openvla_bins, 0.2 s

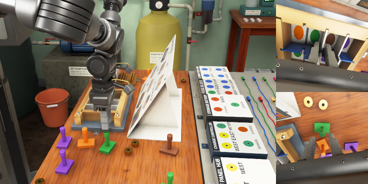R -102 98 949, 2 89 45, -10 45 -89, 34. L -117 34 1189, 1 89 46, -9 45 -89, 16. Base. Camera 624, -2 -89 -45

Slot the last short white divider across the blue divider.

128 128 128 128 128 128 80 128 117 123 128 128 128 38 128 128 128
